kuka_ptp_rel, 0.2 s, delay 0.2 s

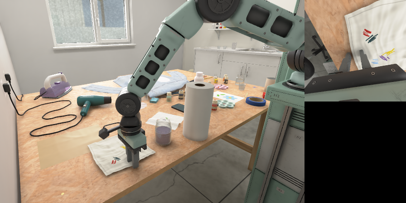R joints 26 63 -3 84 5 33 -34, 728 -392 13, 0 0 -100, 4 -100 0, 28. Torso joints 691. Camera 935 47 422, -51 -78 -37, -83 55 0

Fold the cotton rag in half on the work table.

PTP_REL {A1 -0.06, A2 0.06, A3 -0.07, A4 -0.17, A5 -0.02, A6 0.27, A7 0.04}
GRIP(24.4)
